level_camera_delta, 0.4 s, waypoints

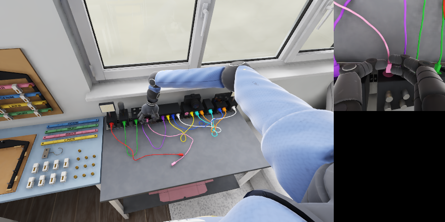R -104 913 696, -18 98 -9, -95 -20 -23, 3, tips 0 -16 159, 15 7 159, -15 13 160. Base. Head -16 49. Camera 961, 3 75 66, 100 -4 0

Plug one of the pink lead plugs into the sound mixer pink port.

R497502515506500501497t500521486i500485490m500482490 B500500500
